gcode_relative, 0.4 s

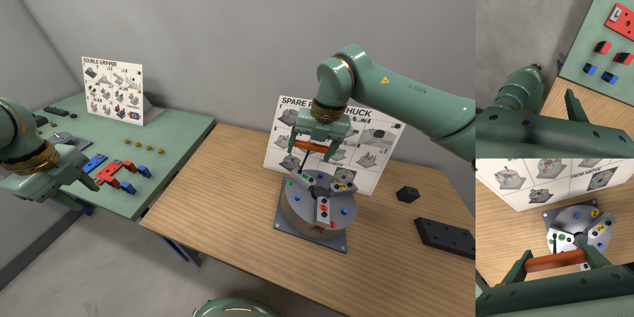R 480 -196 223, 0 -1 -100, -35 -94 1, 89. L 348 376 196, -1 0 -100, 99 -17 -1, 42. Base. Camera 153 1 538, 69 1 -72, 1 -100 0

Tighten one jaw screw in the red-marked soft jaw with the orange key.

T1 G91 G1 X0.3 Y0.0 Z0.8 A0.0 B0.1 C-12.9 S77.6
